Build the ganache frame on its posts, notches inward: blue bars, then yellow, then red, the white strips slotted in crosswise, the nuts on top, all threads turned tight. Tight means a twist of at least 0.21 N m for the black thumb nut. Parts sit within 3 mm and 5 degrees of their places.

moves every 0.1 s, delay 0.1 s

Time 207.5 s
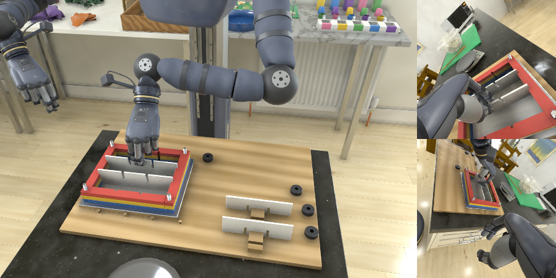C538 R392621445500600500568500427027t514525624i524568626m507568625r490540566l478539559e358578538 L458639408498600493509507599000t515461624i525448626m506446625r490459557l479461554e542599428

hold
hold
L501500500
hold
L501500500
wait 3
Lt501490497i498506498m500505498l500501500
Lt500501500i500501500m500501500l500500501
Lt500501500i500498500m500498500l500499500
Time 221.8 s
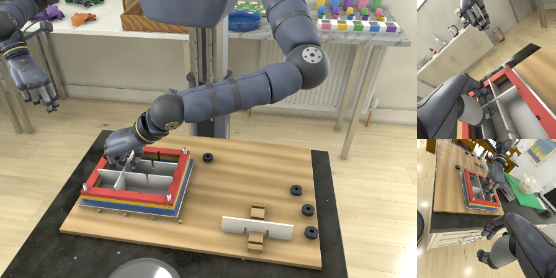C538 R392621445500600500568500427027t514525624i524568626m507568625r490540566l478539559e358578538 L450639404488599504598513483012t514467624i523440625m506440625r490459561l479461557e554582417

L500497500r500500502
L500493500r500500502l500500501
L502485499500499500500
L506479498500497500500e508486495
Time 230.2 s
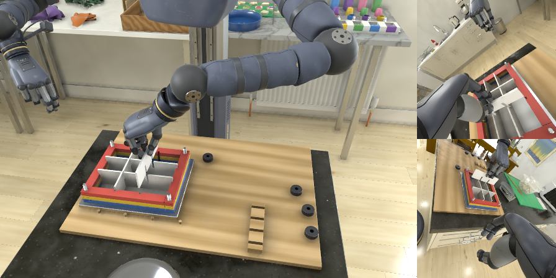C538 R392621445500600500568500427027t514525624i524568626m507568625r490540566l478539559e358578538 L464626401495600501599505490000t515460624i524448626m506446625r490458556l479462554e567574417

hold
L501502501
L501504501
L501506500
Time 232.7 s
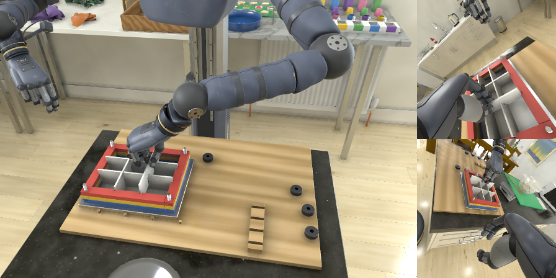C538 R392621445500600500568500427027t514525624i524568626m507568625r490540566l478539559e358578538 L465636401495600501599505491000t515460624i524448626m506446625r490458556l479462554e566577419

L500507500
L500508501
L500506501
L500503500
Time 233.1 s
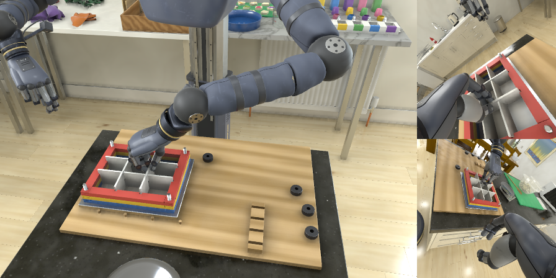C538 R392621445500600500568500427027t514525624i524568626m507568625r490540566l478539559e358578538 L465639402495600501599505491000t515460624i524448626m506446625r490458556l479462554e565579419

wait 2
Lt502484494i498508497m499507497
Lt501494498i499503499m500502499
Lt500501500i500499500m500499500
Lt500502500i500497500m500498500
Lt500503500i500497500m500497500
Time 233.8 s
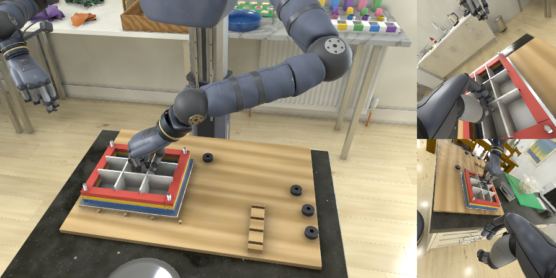C538 R392621445500600500568500427027t514525624i524568626m507568625r490540566l478539559e358578538 L465639401495600501599505491002t514462624i524446626m506444625r490458556l479462554e565579419

Lt500504500i500497500m500496500
Lt500512500i500488500m500489500r500501502l500500502
Lt501517500i500482500m500481500r500502506
Lt501522500i500479500m500478500r500500505l500499504
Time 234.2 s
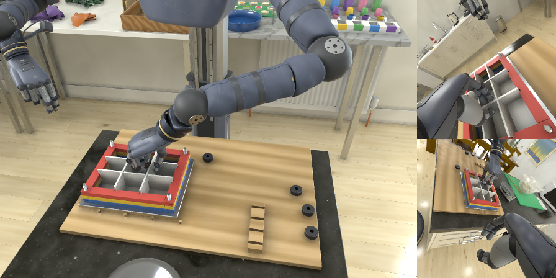C538 R392621445500600500568500427027t514525624i524568626m507568625r490540566l478539559e358578538 L465639401495600501599505491024t515473624i524435626m506433625r490459559l479462556e565579419

Lt501524500i499477500m500477501r500501503
Lt500528500i499471500m500476501r500500502l500499503
Lt500523499i499477499m500478501r499500502l500500502
Lm500483499r500500502
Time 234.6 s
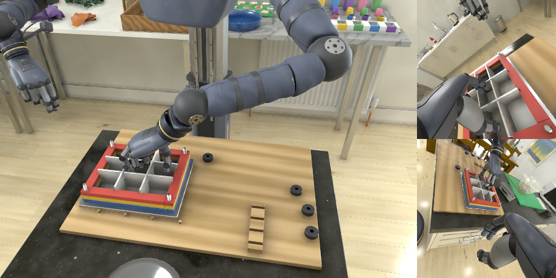C538 R392621445500600500568500427027t514525624i524568626m507568625r490540566l478539559e358578538 L465639401495600501599505491087t515505625i523401626m506403627r490459563l479461559e565579419

Lt500508498i500493498r500500502
Lm500493498r500500502
Lt500508498m500492499r500500502
Lt500509497i501493498m500492499r500501501
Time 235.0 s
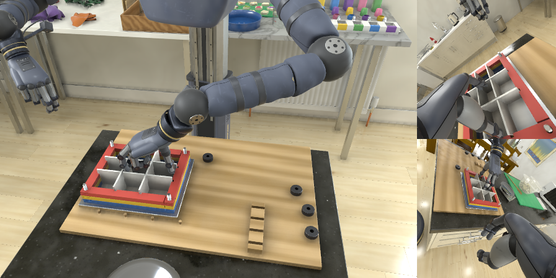C538 R392621445500600500568500427027t514525624i524568626m507568625r490540566l478539559e358578538 L465639401495600501599505491092t515506625i523399626m506398626r490459565l479461560e565579419

Lt500511497i501493498m500491499
Lt500512496i501492497m500491498
Lt500513496i501491497m499490498
Lt500515495i501490497m499489498
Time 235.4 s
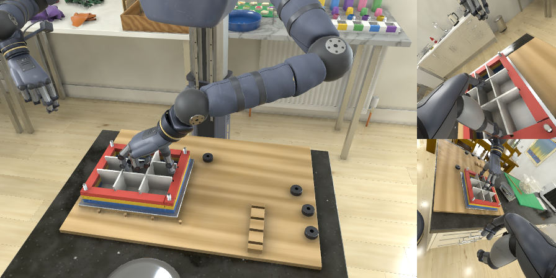C538 R392621445500600500568500427027t514525624i524568626m507568625r490540566l478539559e358578538 L465639401495600501599505491092t515506625i523399626m507398626r490460566l479461560e565579419

Lt500516495i501489496
Lt499517494i501488496m499487497
Lt499518493
Lt499519492i501487495m499486496
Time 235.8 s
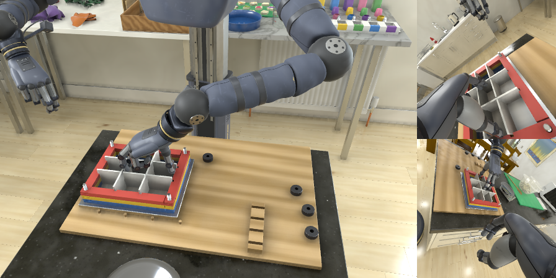C538 R392621445500600500568500427027t514525624i524568626m507568625r490540566l478539559e358578538 L465639401495600501599505491092t515505625i523398626m506397626r490460566l479461560e566579419

Lt500521492m499486497
Lt500522490i501486494m499485496
Lt500524490i502485494m500484496
Lt500525489i502485493m500483496
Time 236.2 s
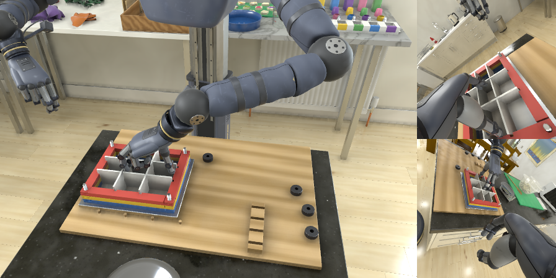C538 R392621445500600500568500427027t514525624i524568626m507568625r490540566l478539559e358578538 L465639401495600501599505491092t515505625i523398626m506397626r490460566l479461560e566579419

Lt500502498i501502499m500503499
Lt499494499i500509500m500510500
Lt499492499i500510500m500511500
Li500512500m500513500
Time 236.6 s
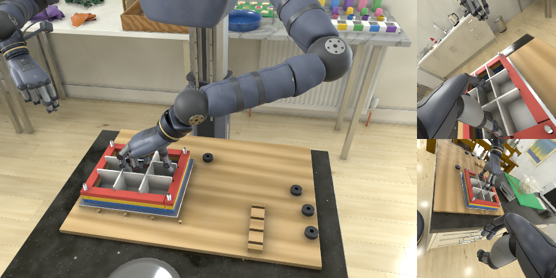C538 R392621445500600500568500427027t514525624i524568626m507568625r490540566l478539559e358578538 L464639401495600501599505491079t515500626i524406626m506405625r490460566l479461560e565579419

L501500500t500493499i500511500m500512500
Lt500489500i500511500m500512500
Lt500488500i500511500m500512500
Lt500489500i500512500m500512500
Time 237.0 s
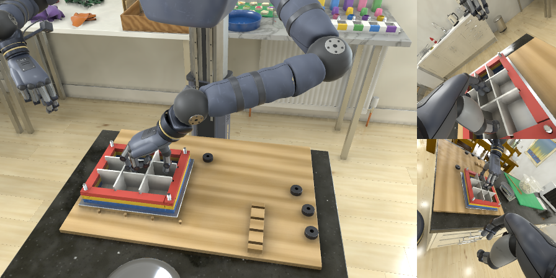C538 R392621445500600500568500427027t514525624i524568626m507568625r490540566l478539559e358578538 L465639401495600501599505491053t515488625i524419626m506420625r490460566l479461560e565579419

Lt500490500i500507500m500505500
Lt500492500i500506500m500505500
Lt501498499
Lt500499500
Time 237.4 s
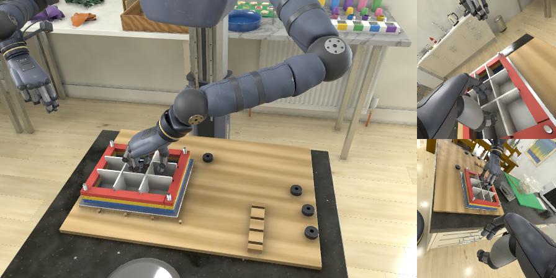C538 R392621445500600500568500427027t514525624i524568626m507568625r490540566l478539559e358578538 L465639401495600501599505491035t515479624i524428626m506428625r490460566l479461560e565579419

Lt500496499i500503499m500502499
Lt501488498i499506498m500505498r500499498l500500498
Lt500499500i500501500m500501500r499500500l501500500
Li500498501m500499501r500500501
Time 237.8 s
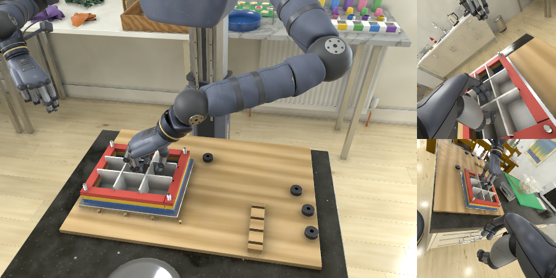C538 R392621445500600500568500427027t514525624i524568626m507568625r490540566l478539559e358578538 L465639401495600501599505491024t516472623i523433624m506432624r490460565l479461559e565579419

Ll500500501
hold
L500498500
L500495500
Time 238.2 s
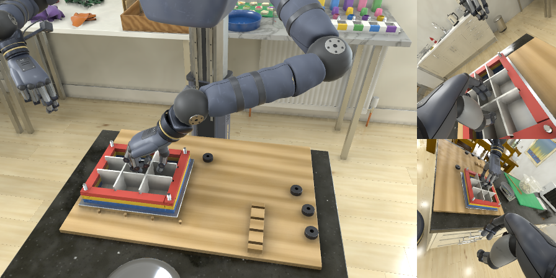C538 R392621445500600500568500427027t514525624i524568626m507568625r490540566l478539559e358578538 L465639401495600501599505491032t515477624i523430626m506430625r490460566l479461560e565579419

L501490500500501500500
L503483500
L510477500500505500500
L522476498500510499500
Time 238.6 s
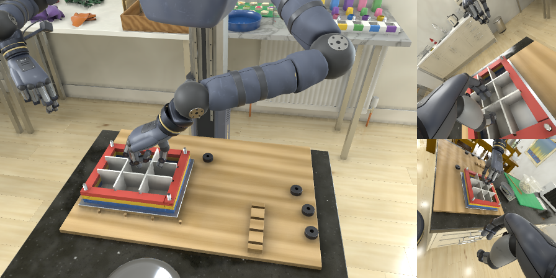C538 R392621445500600500568500427027t514525624i524568626m507568625r490540566l478539559e358578538 L467632401495600501599505487032t515477624i523430626m506430625r490460566l479461560e568576418

L538481496500516499500
L553489495500523499500
L563495494500528499500
L568499495500531499500e524487510
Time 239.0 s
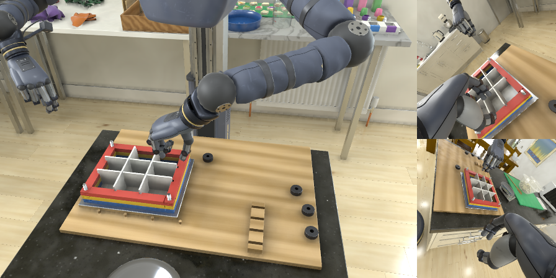C538 R392621445500600500568500427027t514525624i524568626m507568625r490540566l478539559e358578538 L487627399497600501591503458032t515477624i523430626m506430625r490460566l479461560e578570422

L570501495500532499500e521486509
L570501494500532499500
L570501494500531499500
L571501494499531499500
